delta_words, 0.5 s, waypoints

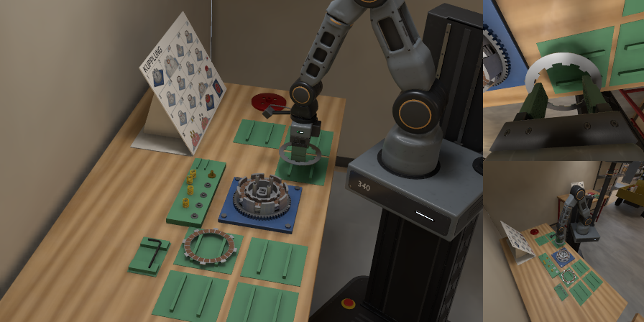R 199 1010 1543, 1 100 0, 22 0 98, 61. Base. Camera 1088, 2 56 83, 100 -4 0

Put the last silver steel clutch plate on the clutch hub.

R left 69 up 39 near 98 ccw 1 open 3 B500500500
